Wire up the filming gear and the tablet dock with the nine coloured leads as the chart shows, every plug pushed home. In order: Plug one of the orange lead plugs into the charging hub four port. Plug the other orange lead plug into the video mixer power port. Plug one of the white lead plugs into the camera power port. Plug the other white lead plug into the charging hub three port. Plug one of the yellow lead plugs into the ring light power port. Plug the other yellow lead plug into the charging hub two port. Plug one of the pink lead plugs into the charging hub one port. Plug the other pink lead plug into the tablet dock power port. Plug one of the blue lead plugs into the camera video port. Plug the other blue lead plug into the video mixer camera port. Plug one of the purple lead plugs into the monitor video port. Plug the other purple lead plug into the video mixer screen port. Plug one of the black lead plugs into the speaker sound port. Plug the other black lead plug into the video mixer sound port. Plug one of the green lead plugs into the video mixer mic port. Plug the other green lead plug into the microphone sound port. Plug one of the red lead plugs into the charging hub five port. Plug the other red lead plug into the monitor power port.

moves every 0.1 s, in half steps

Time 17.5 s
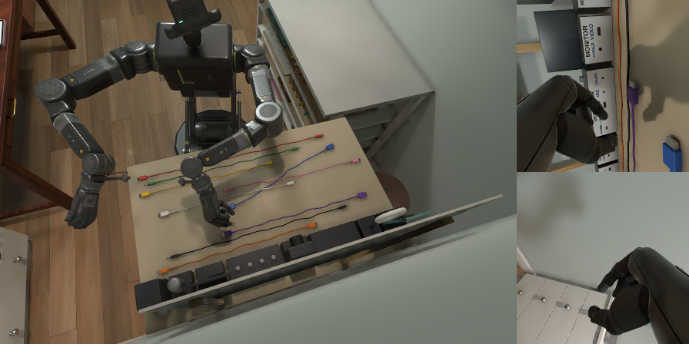C566 R363735305427563474534500406011t515528624i515565625m506544574r490540566l479539560e337695406 L490735310576563487516500599012t515473624i515434625m506456574r490460566l479461560e517694386

B527544570
B526542568
B524538562
B520532551
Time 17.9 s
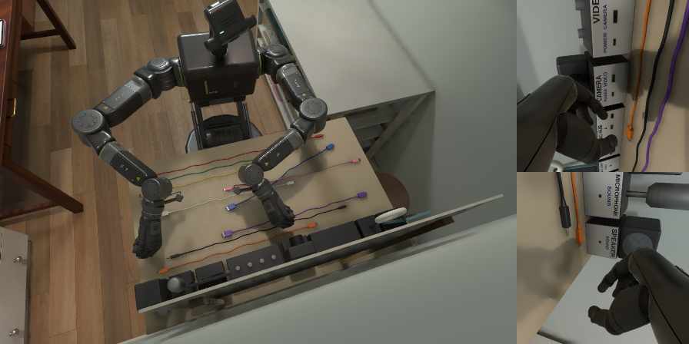C566 R417735283433563460551500414011t515528624i515565625m506544574r490540566l479539560e372695376 L541735312577564502497501600013t515473624i515434625m506456574r490460566l479461560e554693391

B514523536
B508513521
hold
hold
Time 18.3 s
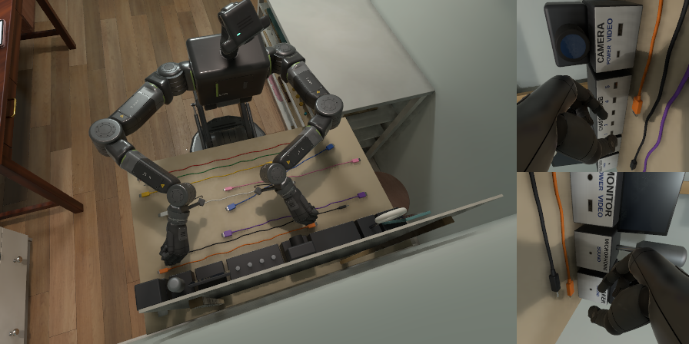C566 R433735279435563457555500417011t515528624i515565625m506544574r490540566l479539560e387695367 L555735315577564506492501600013t515473624i515434625m506456574r490460566l479461560e568693395

hold
hold
hold
hold
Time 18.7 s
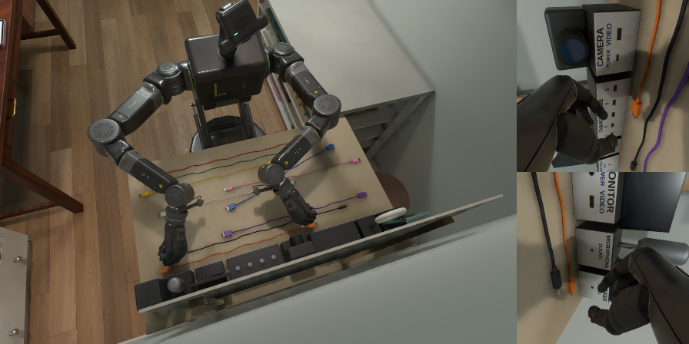C566 R432735278436563457556500417011t515528624i515565625m506544574r490540566l479539560e387695367 L554735314577563506492501600013t515473624i515434625m506456574r490460566l479461560e567693395

hold
hold
R502502500
R502508496 L502498502
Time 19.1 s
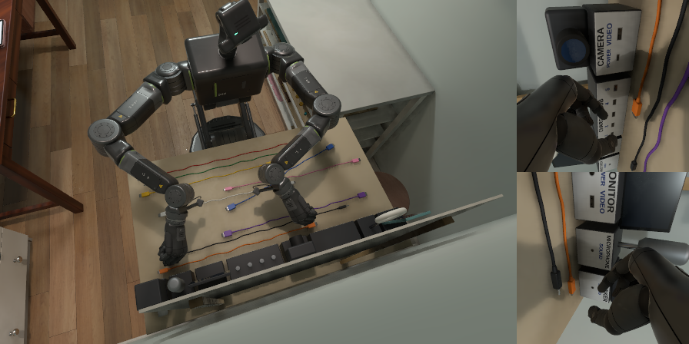C566 R432736278436563457555500417011t515528624i515565625m506544574r490540566l479539560e387695367 L554735314577563506492501600013t515473624i515434625m506456574r490460566l479461560e567693395

R502518488500502500500
R503524484
R503528482
R503528484500502502500
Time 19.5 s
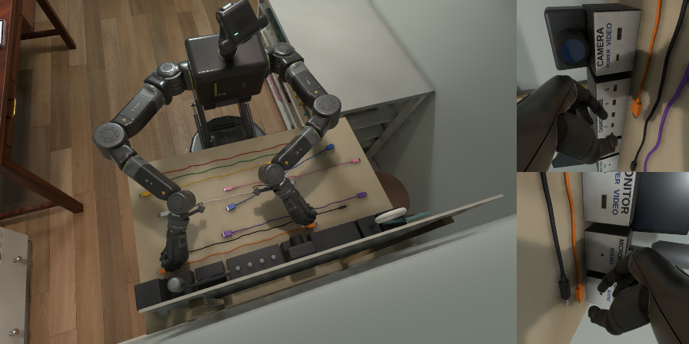C566 R432742274435563458554500416011t515528624i515565625m506544574r490540566l479539560e390698365 L554735314577563506492501600013t515473624i515434625m506456574r490460566l479461560e567694395

R500526488
R500522494
R502520500
R502514502
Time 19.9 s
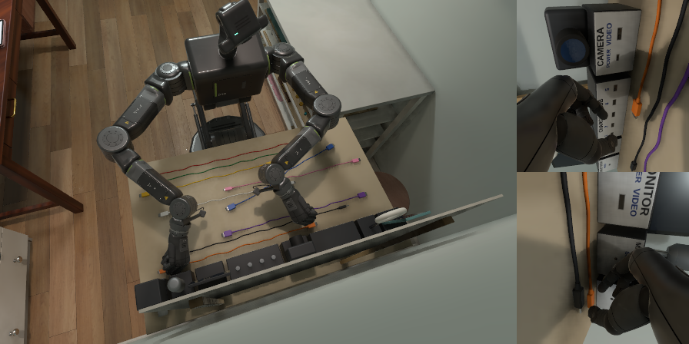C566 R432747273434563459554500416011t515528624i515565625m506544574r490540566l479539560e392701364 L554735314577563506492501600013t515473624i515434625m506456574r490460566l479461560e567693395

R502510502
R500506502
hold
hold
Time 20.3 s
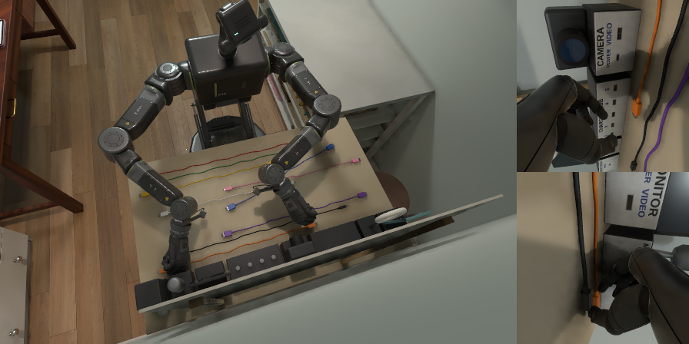C566 R432749273434563458554500416011t515528624i515565625m506544574r490540566l479539560e392702364 L554735314577563506492501600013t515473624i515434625m506456574r490460566l479461560e567693395

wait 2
R502498502
hold
R502500504
R500502508
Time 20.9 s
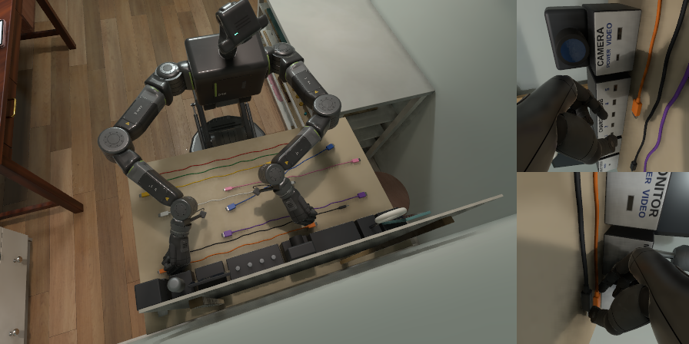C566 R432749273434563458554500416011t515528624i515565625m506544574r490540566l479539560e392702364 L554735314577563506492501600013t515473624i515434625m506456574r490460566l479461560e567693395

R497502514
R495504518
R495504518
R495502520
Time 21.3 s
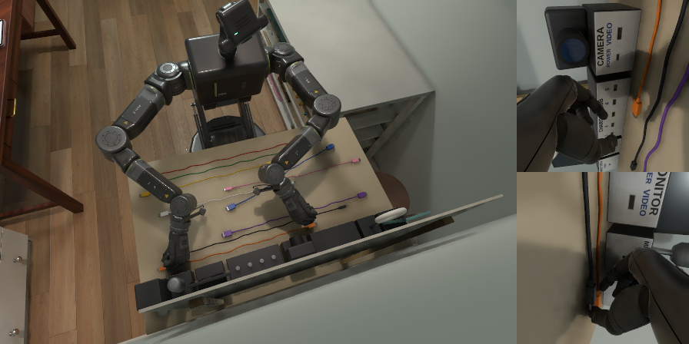C566 R432749276435563458554500416012t514528624i515568626m506544574r490540566l479539560e390702365 L554735314577563506492501600013t515473624i515434625m506456574r490460566l479461560e567693395

R495502520i501497499
R495502520
R495502520
R495502520t502499500i501497499
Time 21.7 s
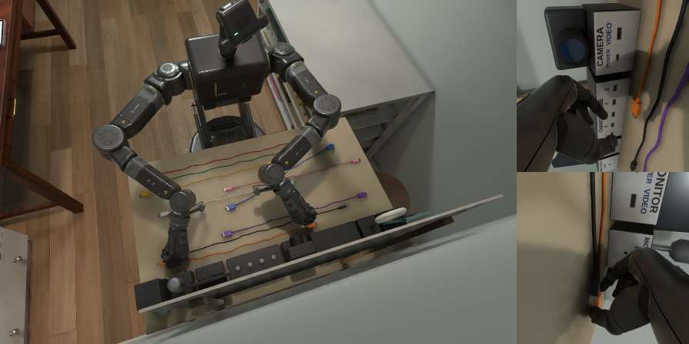C566 R431749279435563458554500416012t514529624i515566625m506544574r490540566l479539560e387702366 L554735314577563506492501600013t515473624i515434625m506456574r490460566l479461560e567694395

R495502516
R496500512i501497500
R498500510t501500500i500499500
Rt501506499i501495499m500500499r500500499l500500499
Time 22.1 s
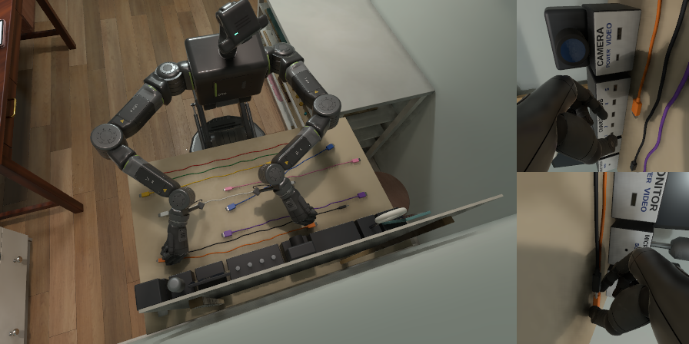C566 R430749281435563458554500416011t515529624i515566625m506544574r490540566l479539560e386702367 L554735314577563506492501600013t515473624i515434625m506456574r490460566l479461560e567694395

Rt501511497i501489497m500500497r500500497l500500497
Rt501511497l501500497
Rt501505499i501494499m500500497r500500497
R502496502500500500500t500494502i500504501m500500497r500500497l501501497
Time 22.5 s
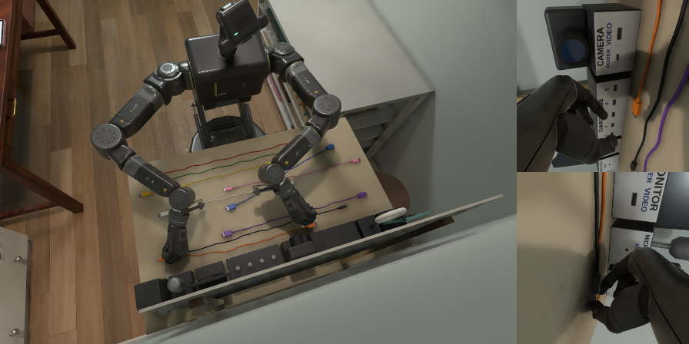C566 R430749281434563458554500416002t515535623i516561624m506544571r490540563l479539557e386702367 L554735314577563506492501600013t515473624i515434625m506456574r490460566l479461560e567694395

Rm500500497l500501498
R500494502m500500499r500501499l500501500
R498486502500504498500m500500502r500501502l500500502
R496476502500508496500
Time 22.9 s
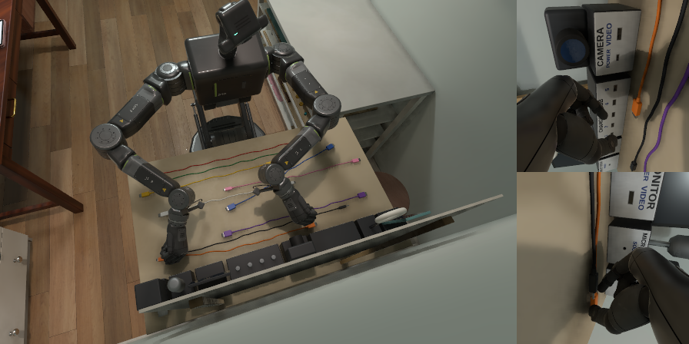C566 R430747281434564459552500415010t515530624i516565625m506544570r490541563l479540556e385702367 L554735314577563506492501600013t515473624i515434625m506456574r490460566l479461560e567694395

R492472504502514492500t500498500i499501500r500500503l500500503
R488476506506522490500m500500502l500500502
R490484506504518492500m500500502r500500502
Rm500500502r500500501l500499501
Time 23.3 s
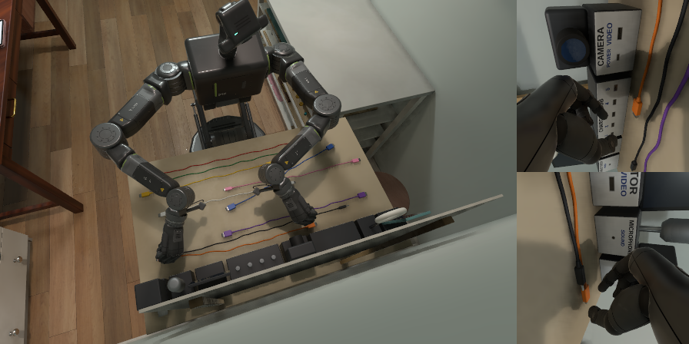C566 R428744282434568469542499409012t515528624i515566625m506544573r490541565l479540559e387700366 L554735314577563506492501600013t515473624i515434625m506456574r490460566l479461560e567693395

R500496502m500500502
hold
Rt500498500i500502501
Rt499489502i499513502
Rt500475502i500527502
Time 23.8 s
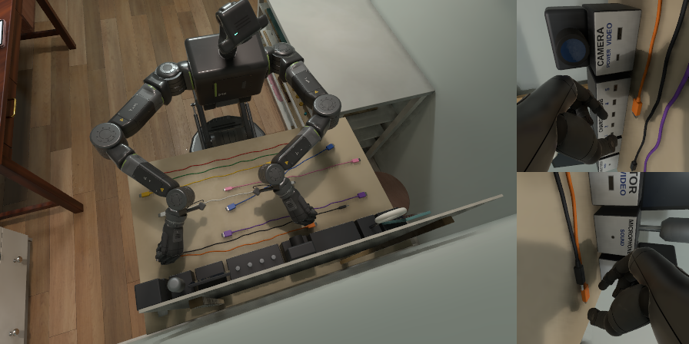C566 R428744282434568469542499409021t514522625i515573627m506544574r490541566l478539559e387700366 L554735314577563506492501600013t515473624i515434625m506456574r490460566l479461560e567693395

Rt500466499i500530499
Rt501470497i501527496
hold
hold
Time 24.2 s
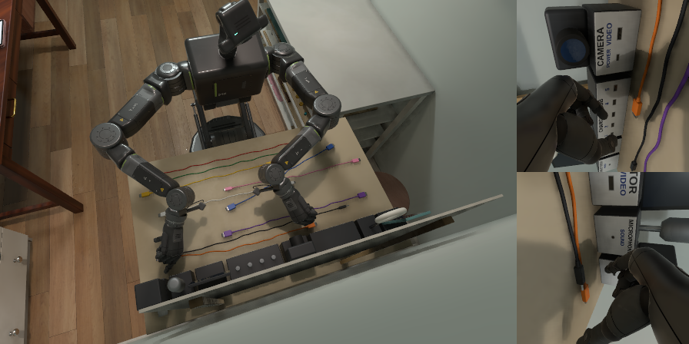C566 R428744282434568469542499409069t515489623i515602625m506544574r490541566l478539559e387700366 L554735314577563506492501600013t515473624i515434625m506456574r490460566l479461560e567693395

hold
Ri500499500
Rt500505501i500493501
Rt500511501i500488501
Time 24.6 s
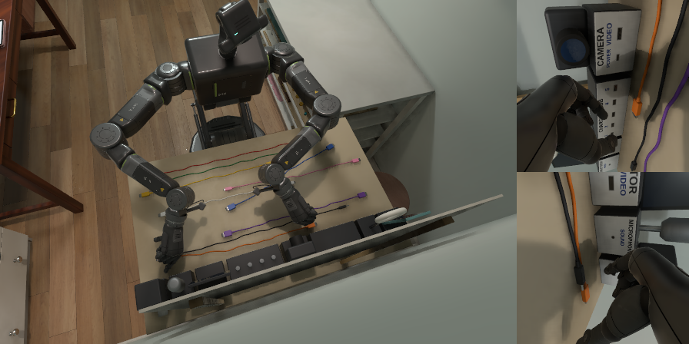C566 R428744282434568469542499409064t515491624i515596626m506544574r490541566l478539559e387700366 L554735314577563506492501600013t515473624i515434625m506456574r490460566l479461560e567693395

Rt500513501
Rt500511499
Rt500510493i500494491
Rt500512485i500490485
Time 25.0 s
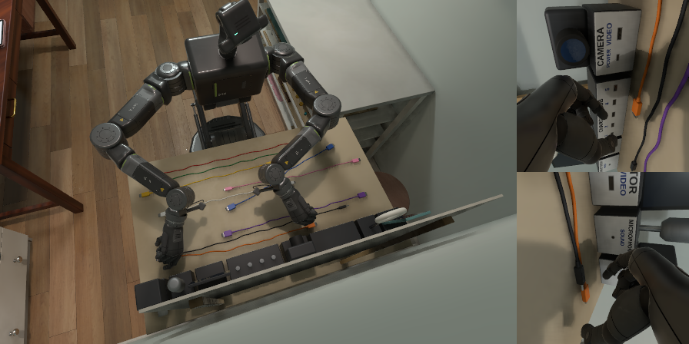C566 R428744282434568469542499409043t516507621i515586622m506544574r490541566l478539559e387700366 L554735314577563506492501600013t515473624i515434625m506456574r490460566l479461560e567693395

Rt501511484i501489483
Rt501510488i501491489
Rt501511494i501490495
Rt501510498i501490499
